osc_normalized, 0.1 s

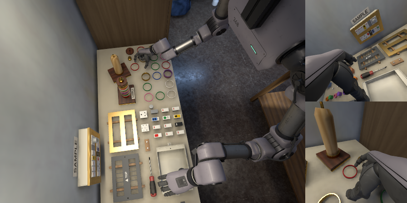R 383 -360 45, 38 28 -88, 52 -85 -5, 47, tips 15 4 124, 24 89 125, 5 44 74, -11 40 66, -27 38 59. L 433 359 258, 0 0 -100, -100 0 0, 96, tips 15 12 123, 26 -105 124, 5 -106 125, -16 -106 122, -40 -102 103. Base. Camera 505 304 1062, -11 -34 -93, -95 30 0

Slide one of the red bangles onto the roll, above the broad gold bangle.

[0.065, -0.026, -0.001, 0.002, -0.001, 0.094, 0.02, 0.000, 0.000, 0.000, 0.000, 0.000, 0.000, 0.000, 0.000, 0.000, 0.000, 0.000, 0.000, 0.000, 0.000, 0.000, 0.000, 0.000, 0.000, 0.000, 0.000, 0.000, -1.00, 0.000, 0.000, 0.000, 0.000, 0.000, 0.000, 0.000, 0.000, 0.000, 0.000, 0.000, 0.000, 0.000, 0.000, 0.000, 0.000, 0.000, 0.000]
